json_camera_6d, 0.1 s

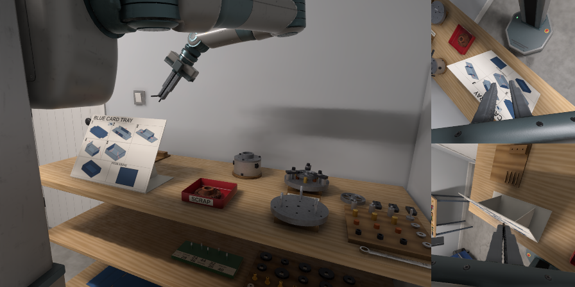R -216 -195 1005, -60 73 32, 75 66 -8, 4. L -502 -219 946, 31 94 12, -88 34 -35, 28. Base. Camera 390, 1 -98 -21
{"right": {"position": [-0.216, -0.195, 1.005], "rotation": [0.274, -0.190, 0.943, 0.748, 0.658, -0.085], "gripper": 0.004}, "left": {"position": [-0.502, -0.219, 0.946], "rotation": [0.368, -0.004, -0.930, -0.875, 0.335, -0.348], "gripper": 0.028}, "base": [0.000, 0.000, 0.000]}

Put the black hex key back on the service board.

{"right": {"position": [-0.282, -0.201, 0.991], "rotation": [0.256, -0.198, 0.946, 0.691, 0.722, -0.036], "gripper": 0.000}, "left": {"position": [-0.430, -0.232, 0.937], "rotation": [0.014, 0.047, -0.999, -0.851, 0.526, 0.013], "gripper": 0.028}, "base": [0.000, 0.000, 0.000]}
